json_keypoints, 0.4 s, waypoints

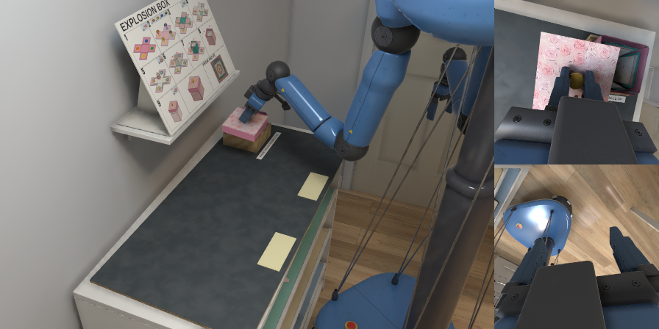R 289 -369 966, 0 0 -100, 0 -100 0, 94. L 536 349 1045, 47 22 -85, 55 -83 9, 23. Base. Camera -700 1139 1881, 69 -44 -58, -54 -84 1
{"right": {"points": [289.3, -369.1, 1086.1, 289.3, -312.1, 966.1, 289.3, -426.1, 966.1]}, "left": {"points": [479.3, 322.4, 1147.2, 547.8, 331.0, 1046.7, 524.3, 366.6, 1042.9]}, "base": [0.0, 0.0, 0.000]}

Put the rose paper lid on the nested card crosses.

{"right": {"points": [289.5, -369.2, 1086.1, 289.5, -312.2, 966.1, 289.5, -426.2, 966.1]}, "left": {"points": [544.3, 270.7, 1146.6, 612.2, 280.1, 1046.0, 590.1, 313.8, 1042.3]}}
